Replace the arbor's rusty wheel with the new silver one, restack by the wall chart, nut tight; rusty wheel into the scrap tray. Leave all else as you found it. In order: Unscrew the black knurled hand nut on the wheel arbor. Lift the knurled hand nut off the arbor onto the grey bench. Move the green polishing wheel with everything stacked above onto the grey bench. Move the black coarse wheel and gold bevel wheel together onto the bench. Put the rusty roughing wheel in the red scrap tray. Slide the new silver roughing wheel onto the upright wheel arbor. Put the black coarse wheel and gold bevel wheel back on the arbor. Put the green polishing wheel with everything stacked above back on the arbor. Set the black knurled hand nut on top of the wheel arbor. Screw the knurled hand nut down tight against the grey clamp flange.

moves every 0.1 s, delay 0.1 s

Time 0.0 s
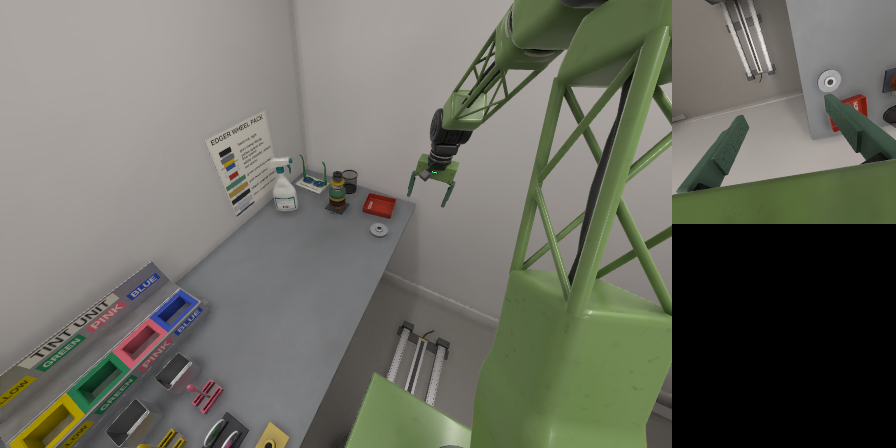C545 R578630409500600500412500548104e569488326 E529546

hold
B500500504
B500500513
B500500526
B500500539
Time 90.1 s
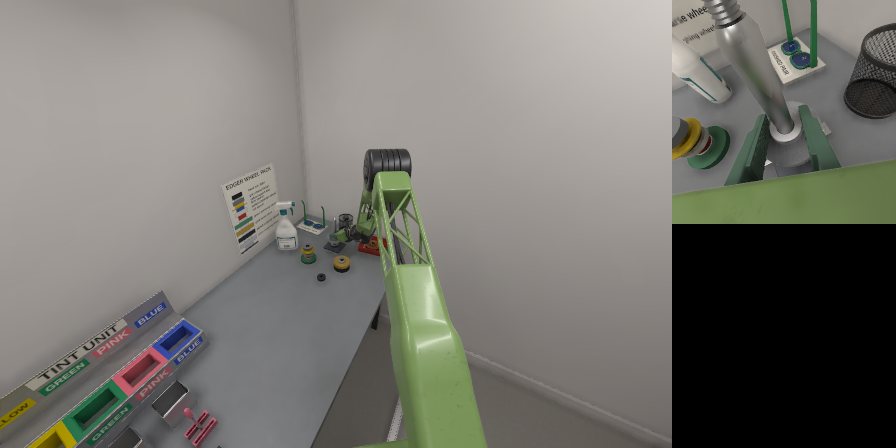C533 R495696519438550560570500572037e538565421 E493533

R500516500
R500509500
R500504500
hold
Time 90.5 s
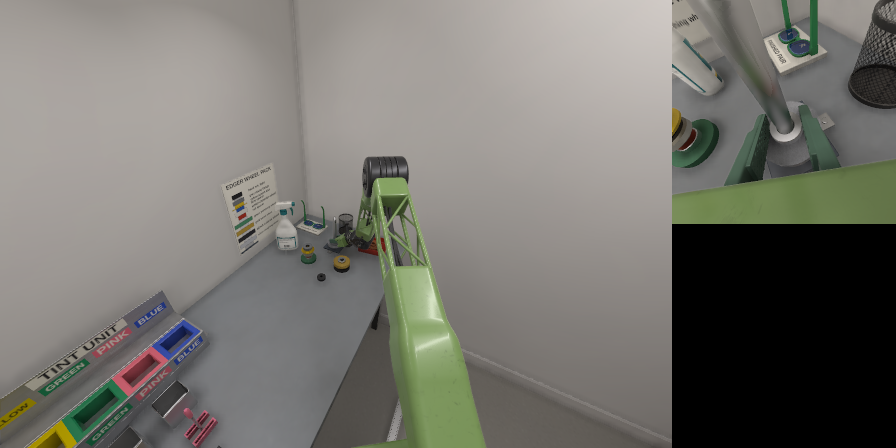C533 R495701519438550560570500572037e538569423 E493533

hold
R500501500500500500516
hold
hold
hold
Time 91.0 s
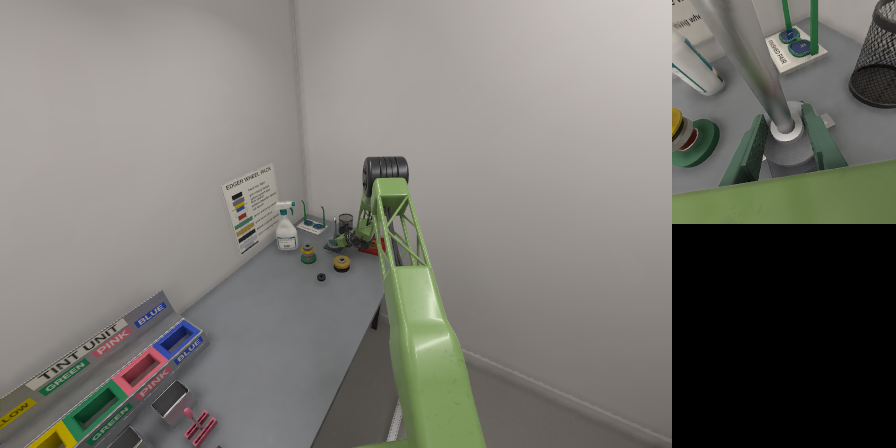C533 R495700519437550560569500572054e538569423 E493533

hold
hold
R503498498500500499540
R507493494500500499540
R512483487500500500540
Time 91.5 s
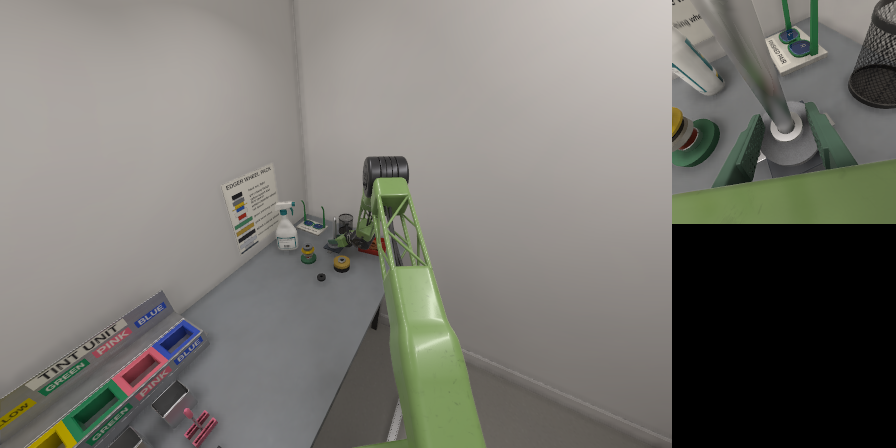C533 R496700518438550560569499572056e539567422 E493533

R517477481499500500540
R522474474500500500530
R524475467500500500500
R523481462
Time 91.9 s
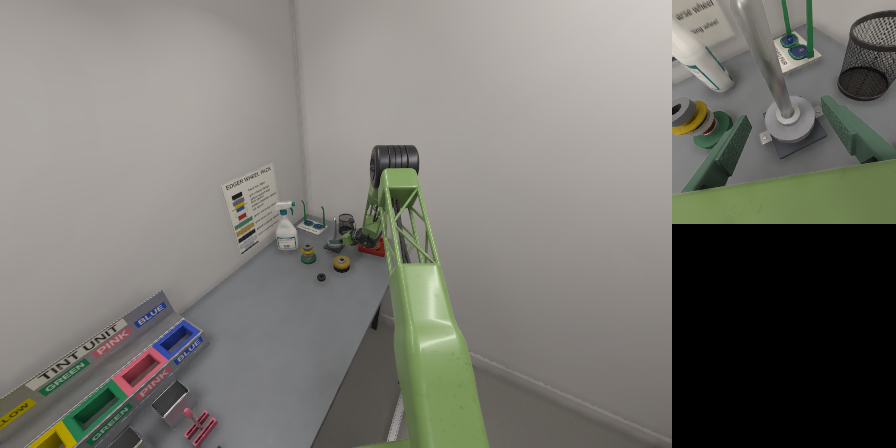C533 R504690508438550561570499572104e546554416 E493533

R521487458
R517498455
R514506454
R510515455
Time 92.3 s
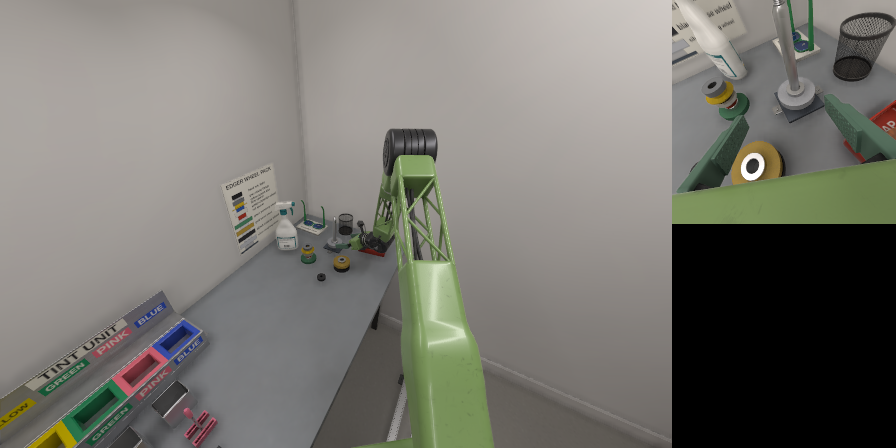C533 R512685492438550561570500572104e551546412 E493533

R507520456
R504523462
R502522468
R501517478
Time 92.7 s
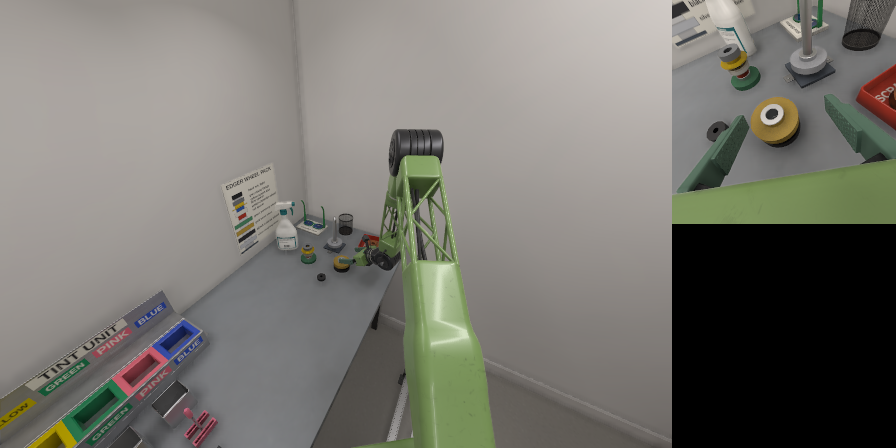C533 R516694472438550561570500572104e555550413 E493533

R500511487
R500505494
hold
hold
